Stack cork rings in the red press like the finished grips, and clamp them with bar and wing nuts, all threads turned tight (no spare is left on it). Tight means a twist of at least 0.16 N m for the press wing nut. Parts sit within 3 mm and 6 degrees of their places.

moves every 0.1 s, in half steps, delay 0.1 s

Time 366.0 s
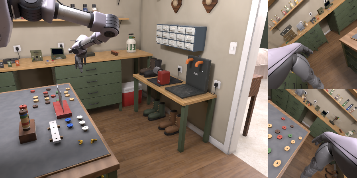C521 R406590582500600500454500589096t515488623i526605624m505606625r484606622l460602603e471514504 L187582521500600500546500411096t515512623i526395624m505394625r484394622l460398603e245560439

hold
Rm500498500
Rm500481499r501490501l500498501
Rm500456485r504458494l505476507
Rm500445462r505437467l511447495
Ri500499500m500460457r503450447l512440467
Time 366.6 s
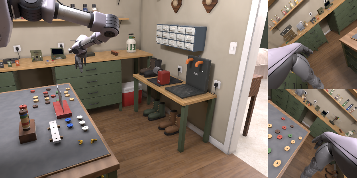C521 R406590582500600500454500589080t515488623i526605624m505560609r488561613l466574609e471514504 L187582521500600500546500411096t515512623i526395624m505394625r484394622l460398603e245560439

Rm500483470r501479458l507463454
Rr500497480l501491466
Ri500501500m500499494r500499493l499502485
Ri500499501m500500495r500500495l500501494
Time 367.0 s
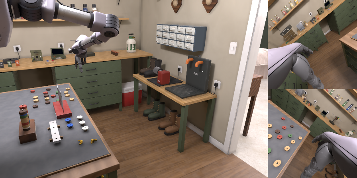C521 R406590582500600500454500589071t515488623i526605624m505543578r489539570l473538563e471514504 L187582521500600500546500411096t515512623i526395624m505394625r484394622l460398603e245560439

R508500517t500503501i499492501
R518500540t500507501i499488501
R525500564t500510501i499488500
R533500581t500511501i499490500
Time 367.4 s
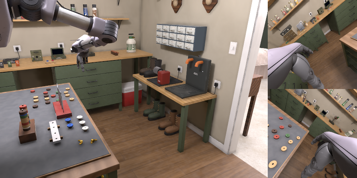C521 R409590590500600500454500589058t515495624i525593626m505544574r489540566l473538560e467526502 L187582521500600500546500411096t515512623i526395624m505394625r484394622l460398603e245560439

R531500583t500510500i499490500
R526500572t500510500i499490500
R517500545t500511500i499489500
R508500519t500511500i499489500
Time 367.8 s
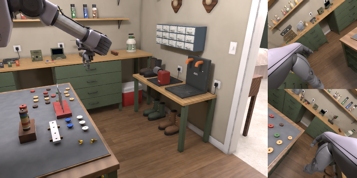C521 R414590605499600499454500589039t515508625i523580626m505544574r489540566l473538560e457539508 L187582521500600500546500411096t515512623i526395624m505394625r484394622l460398603e245560439

Rt500510500i500495500
Rt500509500i500496500
Rt500501500i500495499
Rt500497500i500499500
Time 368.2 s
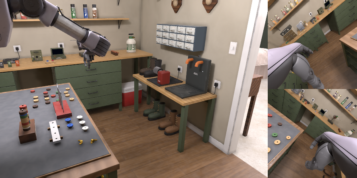C521 R415590605500600500454500589025t515518625i523572626m505544574r489540566l473538560e456539508 L187582521500600500546500411096t515512623i526395624m505394625r484394622l460398603e245560439

Rt500500499 B498498503
Ri500501500 B495496508
Rt500512499i499489498m500500498r500500498l500500498 B493493513
Rt500502500i500499500m500500499r500500499l500500499 B490490517
